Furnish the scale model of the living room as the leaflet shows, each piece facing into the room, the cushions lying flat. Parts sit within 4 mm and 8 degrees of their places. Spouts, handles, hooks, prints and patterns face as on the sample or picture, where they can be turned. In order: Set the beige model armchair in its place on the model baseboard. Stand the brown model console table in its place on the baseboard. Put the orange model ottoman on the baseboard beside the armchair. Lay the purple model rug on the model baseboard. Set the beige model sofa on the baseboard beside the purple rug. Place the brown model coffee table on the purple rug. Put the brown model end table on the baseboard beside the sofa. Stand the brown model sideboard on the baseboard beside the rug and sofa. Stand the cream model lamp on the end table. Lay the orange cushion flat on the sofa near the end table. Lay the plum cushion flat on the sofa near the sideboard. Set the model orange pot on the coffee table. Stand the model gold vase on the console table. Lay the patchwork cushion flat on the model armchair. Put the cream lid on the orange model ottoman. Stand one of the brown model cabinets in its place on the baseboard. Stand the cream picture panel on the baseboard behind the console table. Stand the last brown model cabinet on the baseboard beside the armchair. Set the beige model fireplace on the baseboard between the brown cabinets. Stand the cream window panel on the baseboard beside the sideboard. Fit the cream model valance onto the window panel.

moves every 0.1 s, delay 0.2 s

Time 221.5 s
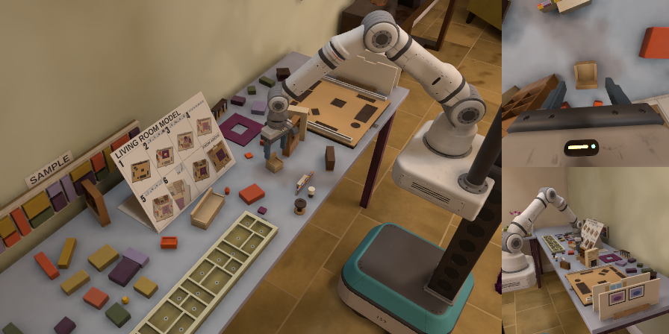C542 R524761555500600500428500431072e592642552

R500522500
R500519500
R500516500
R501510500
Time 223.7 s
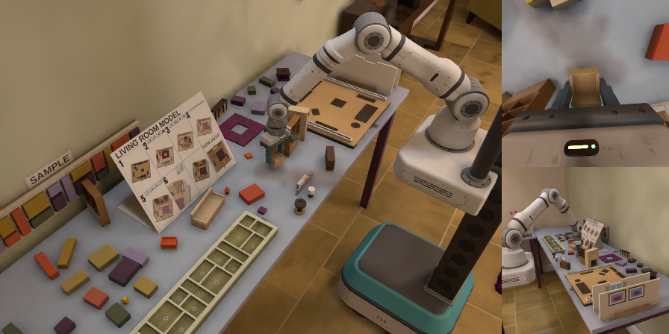C542 R523766555500600500428500431047e588641552

hold
hold
R500497500
R500488500
R501475500
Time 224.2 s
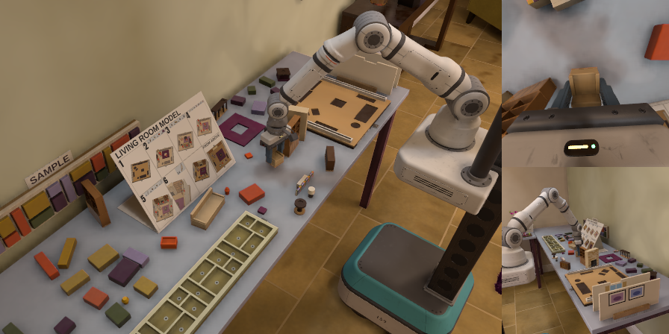C542 R523766555500600500428500431047e588641552

R503459502
R507447504
R514442509
R522444513500499499500
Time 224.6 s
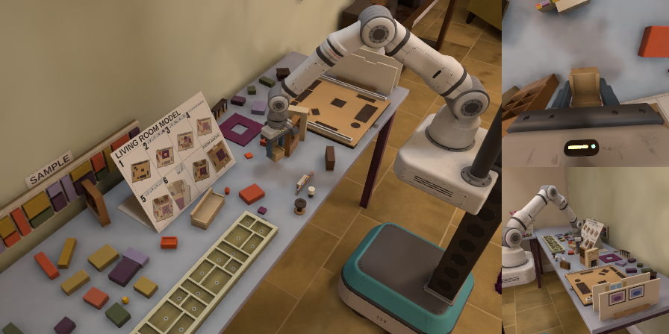C542 R524757555499600500428500431047e592635552

R531451519
R539459524500498499500
R546470529
R551480531500498500500
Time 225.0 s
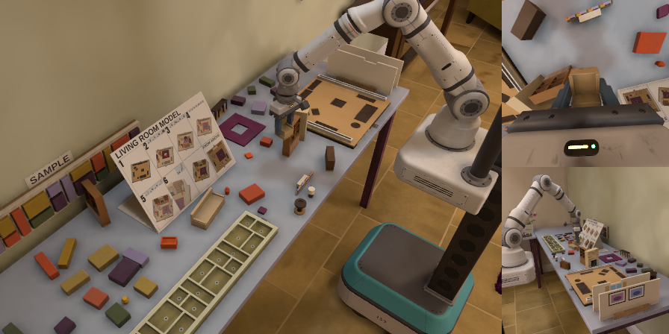C542 R532735560500600500429500430047e605619554

R553489533500498499500
R554495533500497499500
R554498534
R554499533500498500500
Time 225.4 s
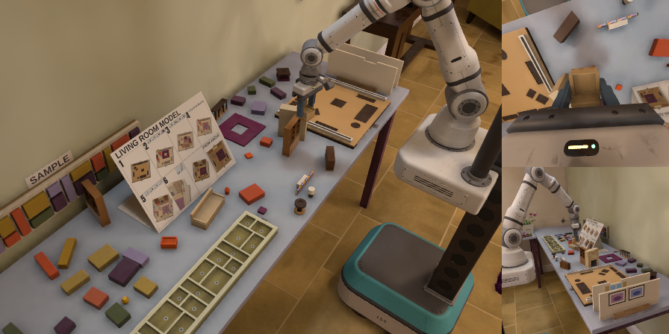C542 R552726572500600500431500428047e622607559

R554498533500497500500
R554498534501497499500
R554498534501497499500
R554499534500497499500
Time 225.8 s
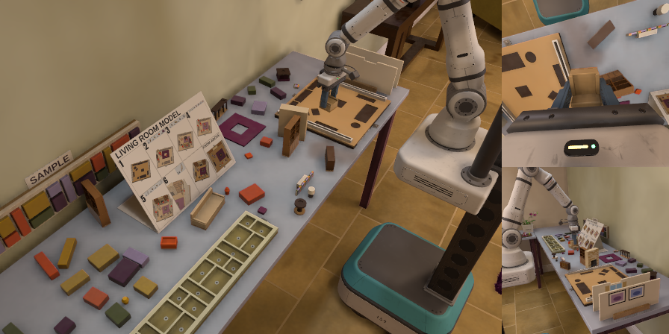C542 R574725586499600499433499426047e636601563

R554499533500497500500
R554499534501497500500
R554498534501497499500
R554498534500497499500
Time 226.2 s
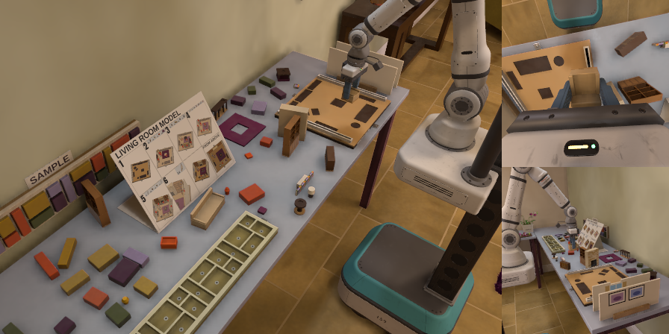C542 R599724601499600499437499422047e651597565

R554499534500497499500
R554499534
R554498534501498499500
R554498535501497499500
